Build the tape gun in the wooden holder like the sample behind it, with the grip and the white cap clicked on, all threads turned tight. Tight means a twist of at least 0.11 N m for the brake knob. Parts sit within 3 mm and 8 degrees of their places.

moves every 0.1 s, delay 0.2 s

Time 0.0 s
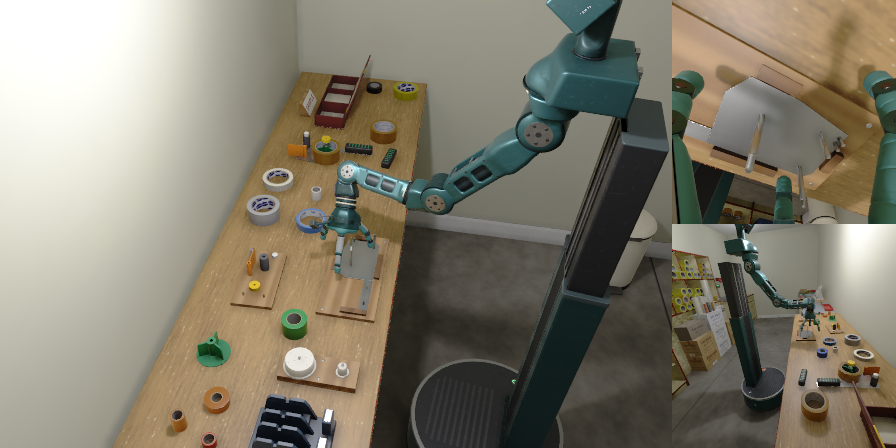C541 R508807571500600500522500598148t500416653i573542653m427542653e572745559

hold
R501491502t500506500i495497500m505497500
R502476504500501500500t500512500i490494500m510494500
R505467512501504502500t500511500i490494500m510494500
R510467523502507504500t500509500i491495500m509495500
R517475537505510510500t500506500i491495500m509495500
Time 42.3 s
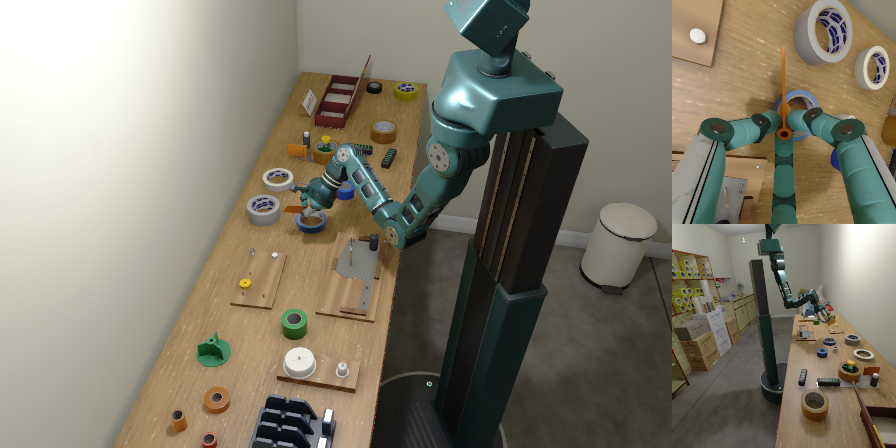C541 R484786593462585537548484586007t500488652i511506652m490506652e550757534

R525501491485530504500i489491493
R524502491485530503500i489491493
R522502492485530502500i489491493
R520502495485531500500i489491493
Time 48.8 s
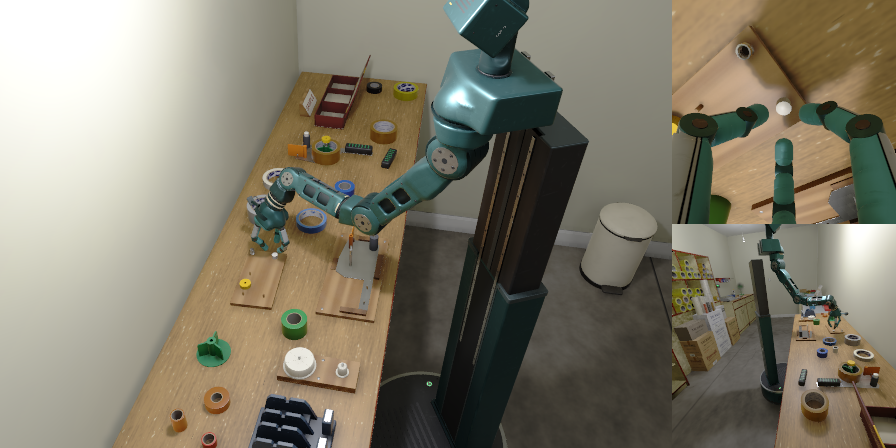C541 R456807574501600500596499529033t500475652i522512653m478512653e526746540

R501510501
R501520501
R500520501
R500514500
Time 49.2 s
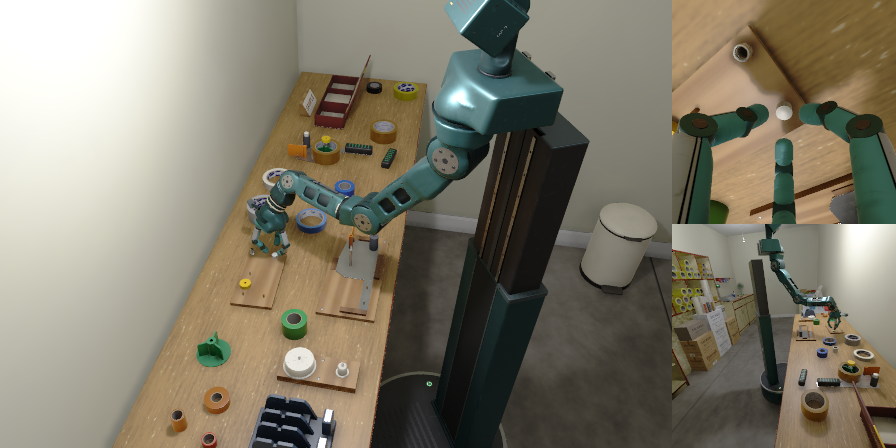C541 R456810574500600500596500529033t500475652i522512653m478512653e526746540

R500508500
hold
hold
hold
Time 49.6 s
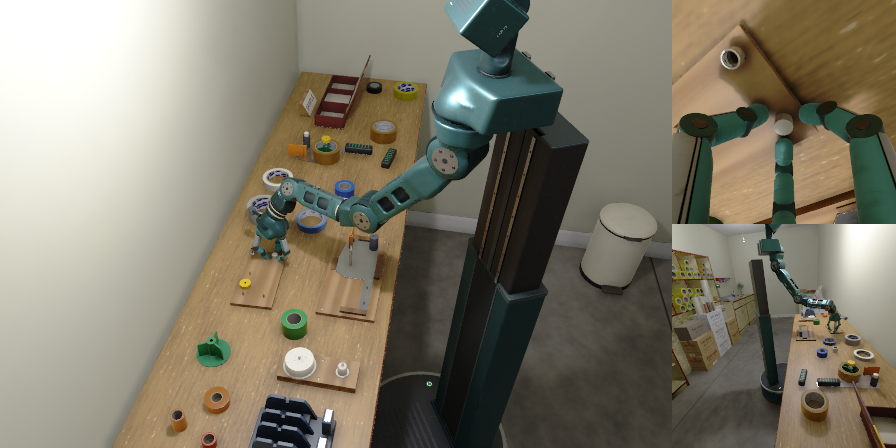C541 R456816574500600500596500529033t500475652i522512653m478512653e525745541

Rt500505500i494497500m505497500
Rt500511500i489494500m510494500
Rt500512500m510494500
Rt500501499i496498497m503498498
Rt500500497i495497495m503498496
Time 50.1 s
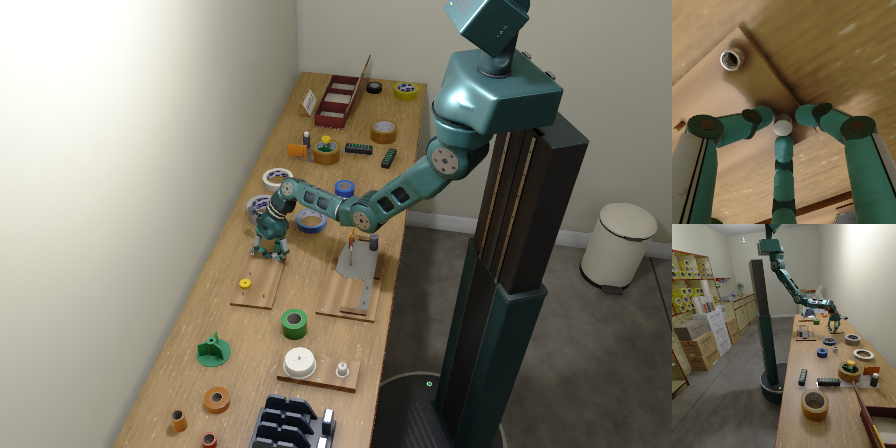C541 R456815575500600500596500529021t500482653i517510654m484509653e525745541

Rt500498498i498499497m502499497
R501492500t500505499i496498499m504498499
R502478500
R509468501500501501500
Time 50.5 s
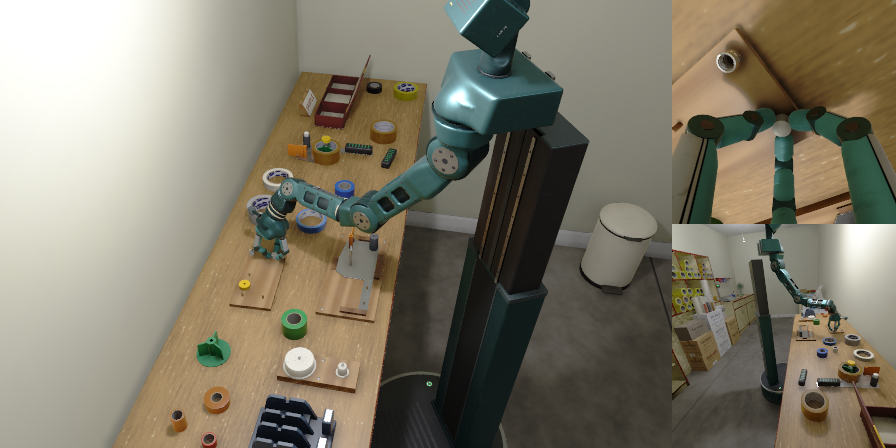C541 R456815574500600500596500529016t500482651i512507650m486508651e525745541

R519462503501502502500i496497499m504497499
R532465504503503505500t500504498i495497498m505497498
R543473505506504509500t500505498i495496497m506496497
R550482505509506512500i494496497m506496497
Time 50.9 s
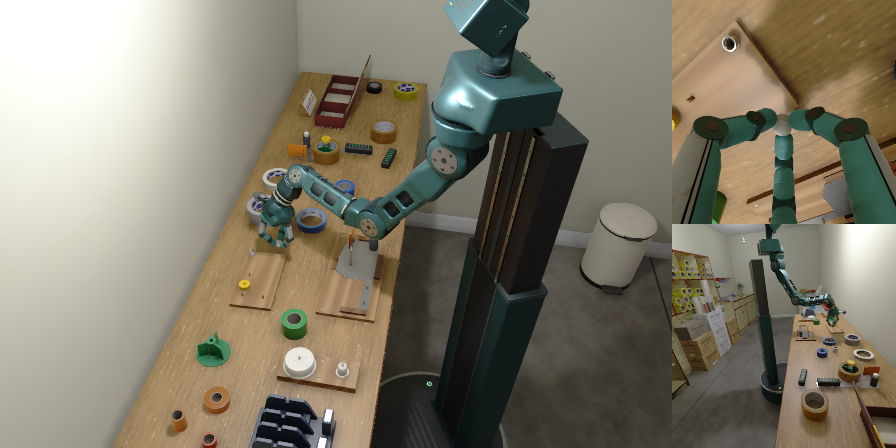C541 R461801575497600502596502528014t500483652i512507652m486508652e530749538

R552488505510506513500i495496497m506496497
R553493505509507511500i495496497
R554497507507509507500i495496497
R553500508503510501500
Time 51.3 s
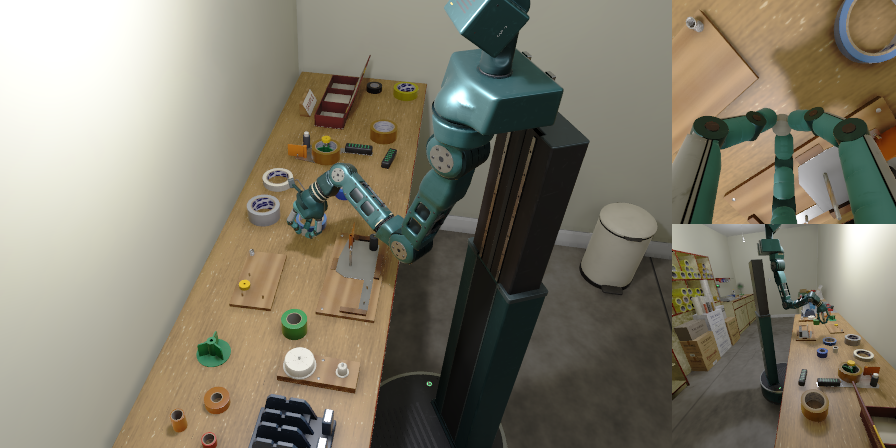C541 R482793578480597515596517521014t500483652i511507651m486508652e550759527

R552501508497510495500
R549502508491510491500
R545502509488510489500
R544503509488511489500i495496497m505496498
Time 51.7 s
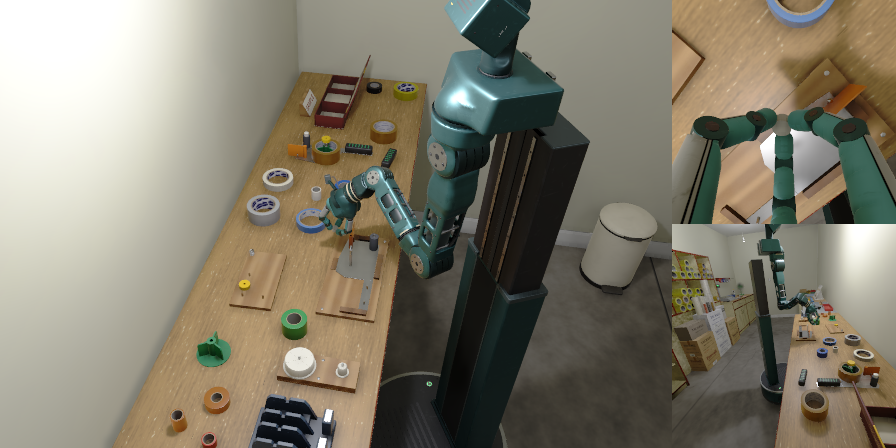C541 R508793581485597517599515505014t500483652i511507651m486508652e562762517

R546504508488512491500i495496497m505496498
R541506506491511494500i495496497m505496498
R531509504495508496500i495496497m505495497
R518510502498505498500i496496498m504496498
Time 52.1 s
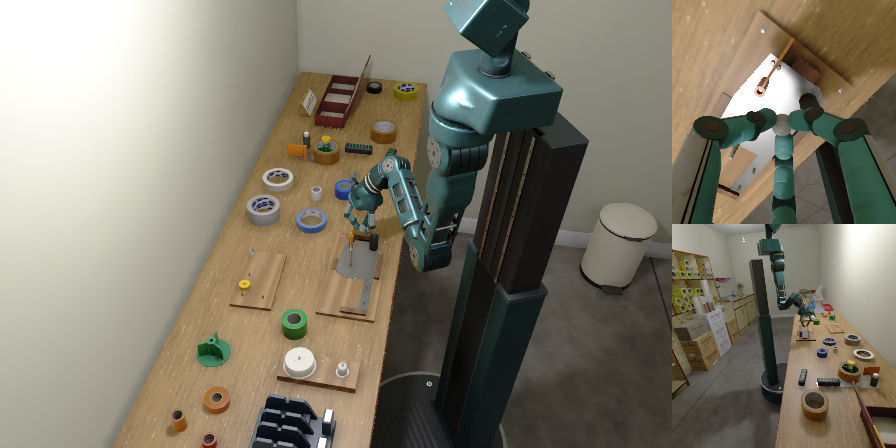C541 R527795584498600502599502487014t500484652i511506651m486508653e563761521

R507507501t500503499i497497498m503497498
R501503501i497497498m503497498
R500501501i497497498m503497498
Ri497497498m503497498
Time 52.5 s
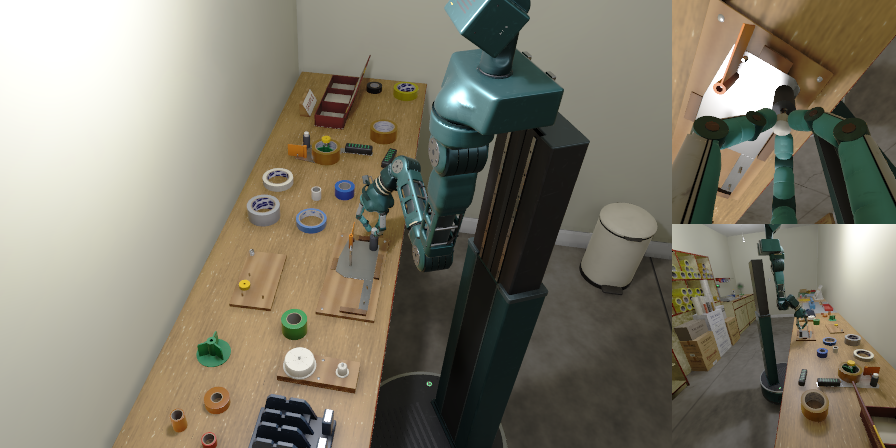C541 R532798584499600500598501483014t500483652i511507651m486508653e563761520

R500500500i497497498m503497498
Ri497497498m503497498
R500501500t500504498i497497498m503497498
R500502501499500499500i497497498m503497498
R501504501i497497499m503497499
